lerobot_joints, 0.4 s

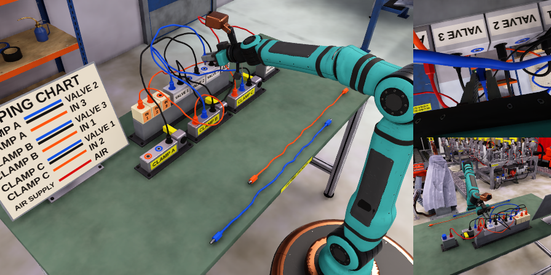R joints 9 -1 109 68 19 -75, 827 -55 191, 90 16 -41, -18 98 0, 17. Base. Camera -70 816 908, 53 -51 -67, -70 -72 0
{"j1.pos": 9.2, "j2.pos": -0.9, "j3.pos": 109.2, "j4.pos": 68.2, "j5.pos": 19.1, "j6.pos": -75.4, "grip.pos": 15, "forward.pos": 0.0, "left.pos": 0.0, "turn_left.pos": 0.0}

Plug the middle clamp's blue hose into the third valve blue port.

{"j1.pos": 9.1, "j2.pos": -0.8, "j3.pos": 109.0, "j4.pos": 68.0, "j5.pos": 19.0, "j6.pos": -75.1, "grip.pos": 0, "forward.pos": 0.1, "left.pos": -0.1, "turn_left.pos": 0.0}
